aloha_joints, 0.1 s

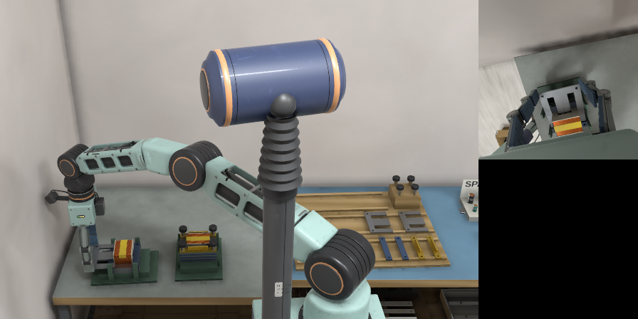R joints -51 68 12 43 -12 71 -32, 422 562 59, 0 0 -100, 100 2 0, 96. Torso joints 346. Base. Camera -963 244 1170, 85 -4 -52, -6 -100 -1
[-0.887, 1.186, 0.213, 0.743, -0.212, 1.232, -0.553, 0.69, 0.346, 0.000, 0.000, 0.000]

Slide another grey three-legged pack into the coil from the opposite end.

[-0.861, 1.126, 0.214, 0.862, -0.212, 1.174, -0.555, 0.62, 0.347, 0.000, 0.000, 0.000]
